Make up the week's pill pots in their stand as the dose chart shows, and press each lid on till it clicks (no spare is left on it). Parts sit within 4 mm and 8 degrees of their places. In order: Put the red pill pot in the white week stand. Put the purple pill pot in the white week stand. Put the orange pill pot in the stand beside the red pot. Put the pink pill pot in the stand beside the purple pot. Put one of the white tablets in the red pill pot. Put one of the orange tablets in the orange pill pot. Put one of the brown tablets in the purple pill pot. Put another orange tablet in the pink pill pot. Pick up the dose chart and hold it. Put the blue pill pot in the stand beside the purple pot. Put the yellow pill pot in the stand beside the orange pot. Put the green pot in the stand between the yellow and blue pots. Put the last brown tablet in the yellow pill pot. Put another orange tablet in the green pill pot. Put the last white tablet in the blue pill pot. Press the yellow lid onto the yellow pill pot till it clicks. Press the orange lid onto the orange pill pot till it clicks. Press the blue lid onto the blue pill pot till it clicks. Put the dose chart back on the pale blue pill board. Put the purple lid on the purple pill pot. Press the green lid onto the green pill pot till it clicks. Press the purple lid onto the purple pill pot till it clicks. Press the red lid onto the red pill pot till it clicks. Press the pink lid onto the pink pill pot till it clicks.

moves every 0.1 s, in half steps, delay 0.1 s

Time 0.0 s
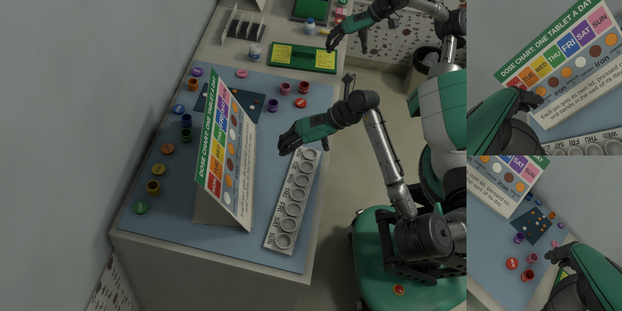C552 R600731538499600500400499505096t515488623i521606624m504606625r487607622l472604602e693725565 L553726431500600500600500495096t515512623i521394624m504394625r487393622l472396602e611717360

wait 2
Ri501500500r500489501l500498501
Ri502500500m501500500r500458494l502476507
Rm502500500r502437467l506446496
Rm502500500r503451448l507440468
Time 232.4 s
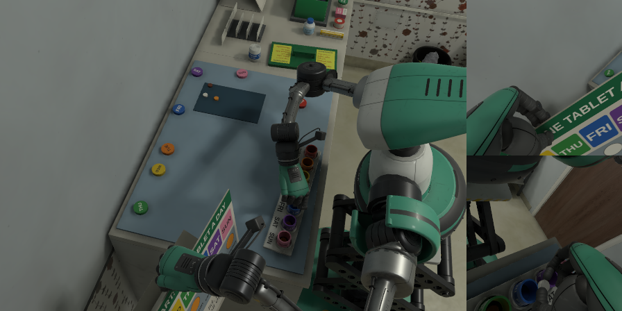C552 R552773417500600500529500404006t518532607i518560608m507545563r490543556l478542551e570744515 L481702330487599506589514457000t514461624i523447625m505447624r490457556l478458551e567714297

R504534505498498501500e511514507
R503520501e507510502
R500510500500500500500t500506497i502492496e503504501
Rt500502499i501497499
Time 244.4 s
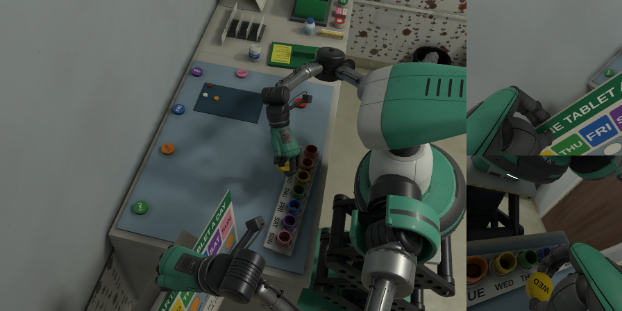C552 R548766445493600497544500410037t516521624i524573625m506573625r490543556l478542551e585741530 L481702330487599506589514457000t514461624i523447625m505447624r490457556l478458551e567714297

R574508492498472501500
R560510495498478501500
R535508498
Rt500509498i499495499m500496499
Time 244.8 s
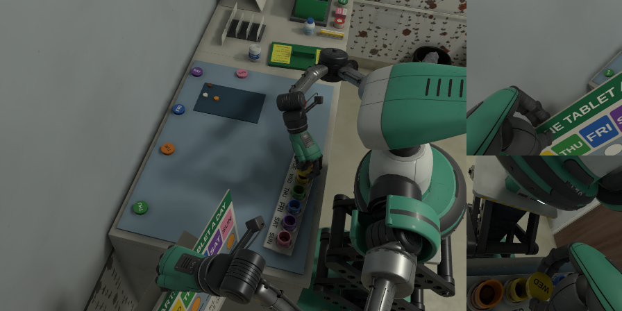C552 R561768443492600494560500420037t516521624i524573625m506573625r490543556l478542551e588743531 L481702330487599506589514457000t514461624i523447625m505447624r490457556l478458551e567714297

hold
hold
hold
R504506505
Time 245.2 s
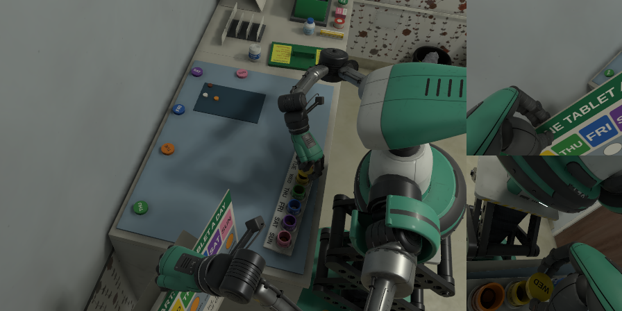C552 R562768443493600494560500420038t515521624i524573625m506573625r490543556l478542551e589743531 L481702330487599506589514457000t514461624i523447625m505447624r490457556l478458551e567714297

R509516512499500503500
R510520516e527498516
R507520514e524496513
R503518509498500501500
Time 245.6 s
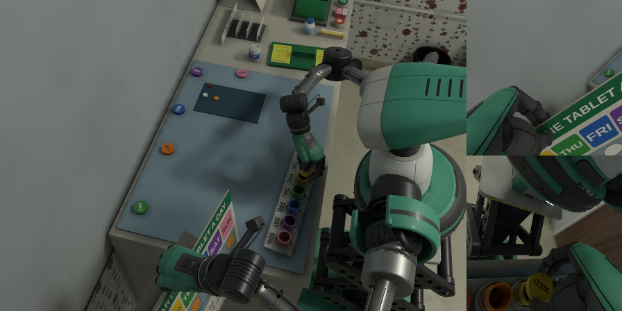C552 R563771445492599494560500420038t515521624i524573625m506573625r490543556l478542551e592743533 L481702330487599506589514457000t514461624i523447625m505447624r490457556l478458551e567714297

R503518503
R503514501
R500508500
R497502499
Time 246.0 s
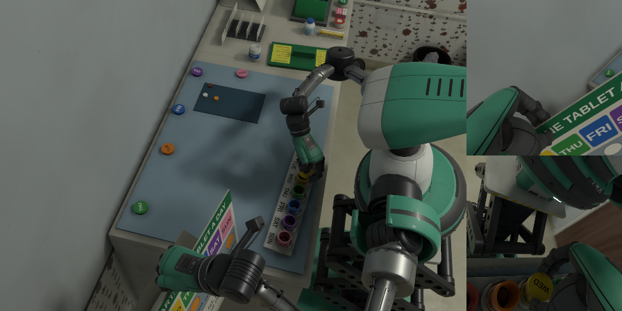C552 R564775446492599493560500420038t515521624i524573625m506573625r490543556l478542551e595744534 L481702330487599506589514457000t514461624i523447625m505447624r490457556l478458551e567714297

R497500497
R496500495
R494500496
R495500498
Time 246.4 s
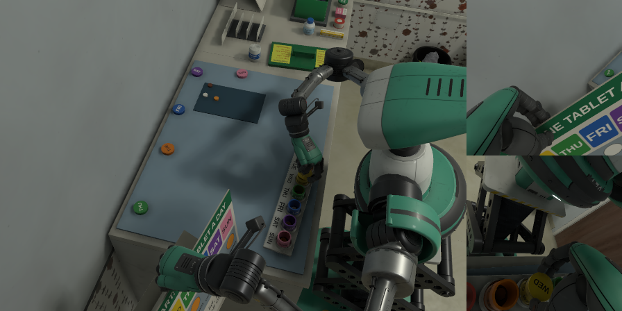C552 R563775446492599493560500420038t515521624i524573625m506573625r490543556l478542551e594744534 L481702330487599506589514457000t514461624i523447625m505447624r490457556l478458551e567714297

R497502499
R499502498502500499500
R499502498505500496500
R499502498507500491500
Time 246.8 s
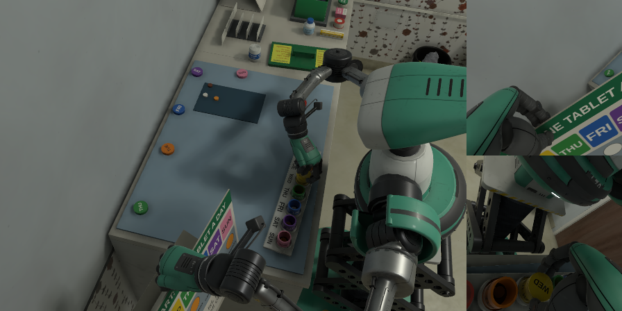C552 R562775445492600494560500420038t515521624i524573625m506573625r490543556l478542551e593744533 L481702330487599506589514457000t514461624i523447625m505447624r490457556l478458551e567714297

R497502497512500485500
R497502497515500482500
R495502498515500482500
R497504497513500483500t501510499
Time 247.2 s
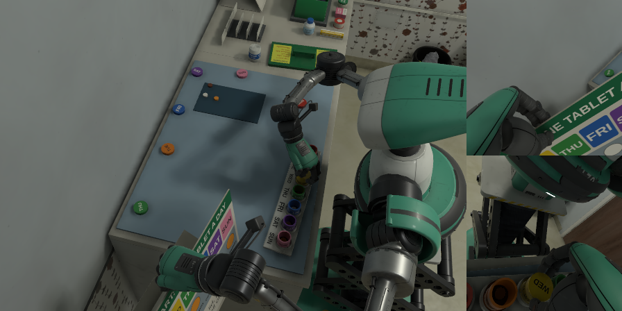C552 R562776445502600501560500420038t515521624i524573625m506573625r490543556l478542551e587745529 L481702330487599506589514457000t514461624i523447625m505447624r490457556l478458551e567714297

R499504498512498485500
R500504500
hold
R500500500500502500500
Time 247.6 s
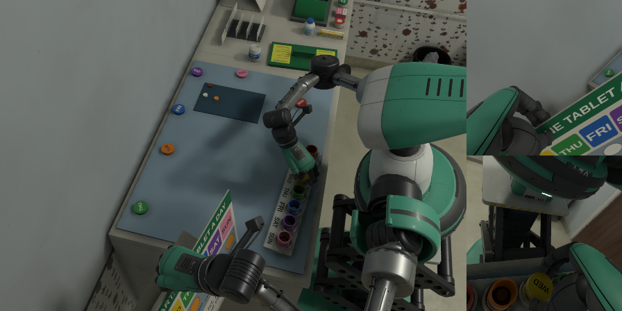C552 R561777445512599509561500421038t515521624i524573625m506573625r490543556l478542551e582746526 L481702330487599506589514457000t514461624i523447625m505447624r490457556l478458551e567714297

hold
R502498499500500500500
Rt501513498i499494499m500495499
R501500502t502520495i499490498m500491498r500500501l500500501
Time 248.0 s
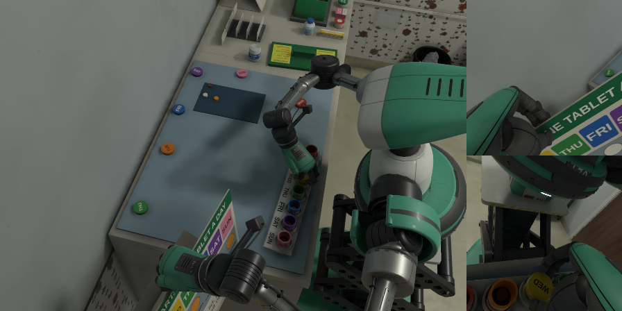C552 R561777445512599509561500420038t516521624i524573625m506573625r490543556l478542551e582746526 L481702330487599506589514457000t514461624i523447625m505447624r490457556l478458551e567714297

R501502502t502524494i498488498m500489497
R500506500t502525493i498487497m500488496r499500500
R502508499r500500499l501500499
R502508499m500488497
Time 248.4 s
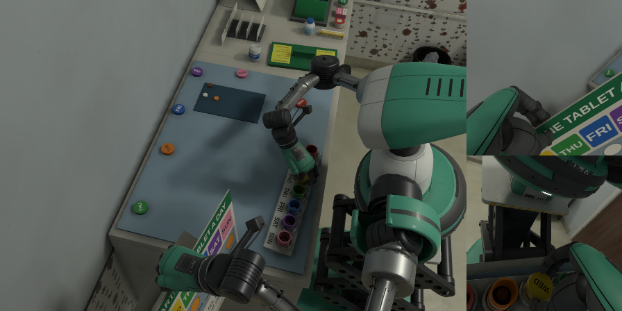C552 R561778445512599509561500420037t516522624i523573625m506573625r490543557l478542552e582746526 L481702330487599506589514457000t514461624i523447625m505447624r490457556l478458551e567714297

R500512500t502528492i499485497m500487497
R500514500t503531490i498484496m499486496
R501516502t503534488i498482495m499485495
R501516502t502533489i498483496
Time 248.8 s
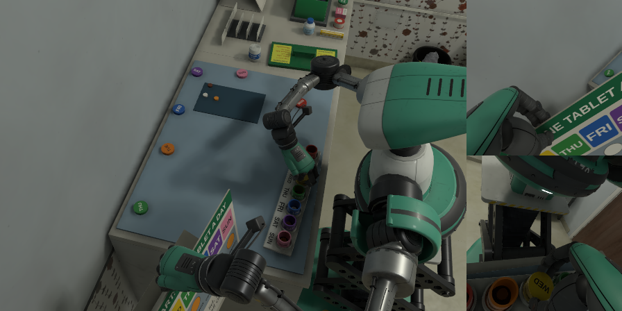C552 R561778445512599509561500420036t516522624i524572625m506572624r490543556l478542551e582746526 L481702330487599506589514457000t514461624i523447625m505447624r490457556l478458551e567714297

R501512502t502531490i498484496m500486496
R501504502
R501496502t501524494i498488498m500490498
R501494502t500508498i499496499m500496499
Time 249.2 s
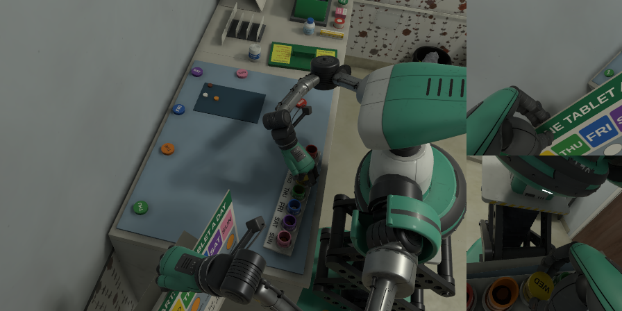C552 R561778445512599509561500420036t516522624i524572625m506572624r490543556l478542551e582746526 L481702330487599506589514457000t514461624i523447625m505447624r490457556l478458551e567714297

R503494501t500499500i501500500m500500499
Rt500499500i500501500m500501500
Rt500499500i500502500m500501500
R500498500t500499500i500502500m500502500
